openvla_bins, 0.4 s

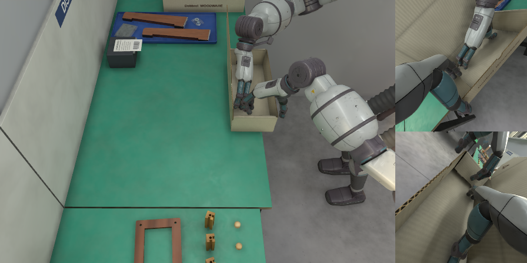R 163 -168 1359, -20 58 79, -6 80 -60, 119, tips 21 -44 130, 30 161 129, 6 160 131. L 247 -75 1201, 11 63 77, 93 21 -30, 94, tips 21 -1 153, 30 -115 155, 6 -116 154. Base. Camera 1790, 0 -59 -80

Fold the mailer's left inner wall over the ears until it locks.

128 128 128 128 128 128 255 128 128 128 129 127 129 128 128 128 130 145 136 100 128 97 201 128 128 128 128 128 128 128 128 128 128 128 128
